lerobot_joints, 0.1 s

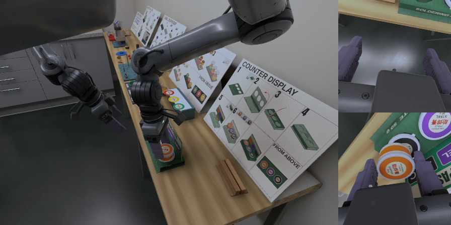R joints 64 7 -122 104 -74 -35 83, 238 -74 80, 5 -17 -98, 95 32 0, 57. L joints 43 53 -122 120 19 -48 59, 253 143 86, 41 -29 -87, -58 -81 0, 94. Torso joints 681. Base. Camera -124 -360 558, 66 47 -59, 57 -82 -1
{"right_j1.pos": 63.8, "right_j2.pos": 7.1, "right_j3.pos": -121.7, "right_j4.pos": 103.6, "right_j5.pos": -73.5, "right_j6.pos": -34.8, "right_j7.pos": 83.4, "right_grip.pos": 61, "left_j1.pos": 43.1, "left_j2.pos": 52.9, "left_j3.pos": -121.5, "left_j4.pos": 120.4, "left_j5.pos": 19.0, "left_j6.pos": -47.8, "left_j7.pos": 59.4, "left_grip.pos": 100, "t1.pos": 681.4, "forward.pos": 0.0, "left.pos": 0.0, "turn_left.pos": 0.0}

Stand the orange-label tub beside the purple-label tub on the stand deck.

{"right_j1.pos": 64.5, "right_j2.pos": 2.0, "right_j3.pos": -119.1, "right_j4.pos": 95.2, "right_j5.pos": -73.5, "right_j6.pos": -30.2, "right_j7.pos": 79.6, "right_grip.pos": 58, "left_j1.pos": 43.1, "left_j2.pos": 52.9, "left_j3.pos": -121.5, "left_j4.pos": 120.4, "left_j5.pos": 18.9, "left_j6.pos": -47.7, "left_j7.pos": 59.5, "left_grip.pos": 100, "t1.pos": 681.5, "forward.pos": 0.0, "left.pos": 0.1, "turn_left.pos": 0.0}
